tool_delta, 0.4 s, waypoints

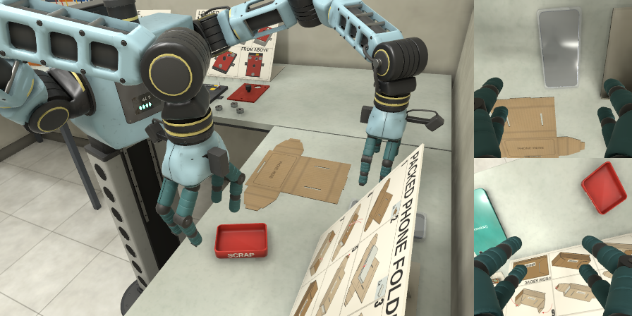R -77 339 374, 0 100 0, 65 0 76, 64, tips 19 -41 131, 19 39 132, -19 39 132, -19 -39 132. L 254 436 595, -1 100 2, -50 1 -87, 109, tips 19 63 131, 19 -62 132, -19 -62 132, -19 62 132. Base. Camera 572, -5 55 83, 100 10 0

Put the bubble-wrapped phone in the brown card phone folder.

R500500500500500500509t500496499i500506499m500506499r500494499 L523515587499502494501t500501500i500499500m500499500r500501500 B500500500
